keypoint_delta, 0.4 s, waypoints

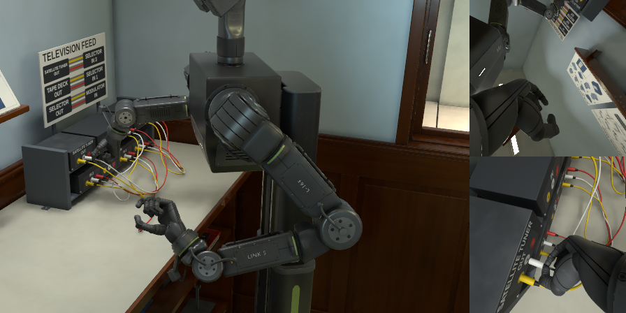R -437 751 1883, -71 59 -40, 22 72 66, 0, tips 15 30 90, 16 45 92, 6 37 60, -8 34 53, -18 33 48. L -200 601 1226, -89 -41 -22, 2 43 -90, 11, tips 14 -23 91, 14 -56 92, 6 -37 63, -8 -34 56, -18 -33 50. Base. Camera 892, 1 36 93, 100 -3 0

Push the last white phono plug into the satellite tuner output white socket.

R493498503t501512494i503487492m500500497r500500497l500500497 L501500500500500499500500499t500501500i500500500m500500500r500500499l501500499 B500500500
